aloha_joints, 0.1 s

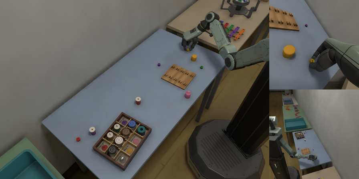R joints 102 29 80 37 -98 -68, 85 -587 20, 1 -1 -100, 91 -42 1, 6, tips 19 36 149, 21 71 151, 8 52 89, -13 49 79. Torso joints 615. Base. Camera 916 355 1025, -25 -59 -77, -90 43 -4
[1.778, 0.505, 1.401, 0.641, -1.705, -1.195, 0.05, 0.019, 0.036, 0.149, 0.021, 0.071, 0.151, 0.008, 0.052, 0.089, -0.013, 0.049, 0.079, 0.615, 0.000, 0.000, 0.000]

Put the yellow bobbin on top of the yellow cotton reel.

[1.757, 0.491, 1.467, 0.638, -1.735, -1.149, 0.00, 0.020, 0.048, 0.145, 0.023, 0.060, 0.147, 0.008, 0.052, 0.085, -0.013, 0.049, 0.076, 0.615, 0.000, 0.000, 0.000]
